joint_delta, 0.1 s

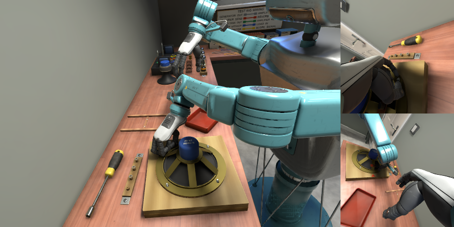R joints 123 50 -71 123 94 -83 43, 459 -136 1063, 0 0 -100, 83 56 0, 81, tips 15 -1 124, 21 94 126, 4 95 126. L joints 116 12 -104 93 69 -96 120, 580 72 877, 0 0 -100, -76 -65 0, 6, tips 15 -32 106, 21 -63 108, 6 -44 75. Torso joints 177. Base. Camera 575 529 1310, -3 -85 -53, -99 10 -10

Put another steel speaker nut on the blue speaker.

R500500500500500500500501t500500500i500500500m500501500 L504501503500503497498501t503501501i497499500m499501499
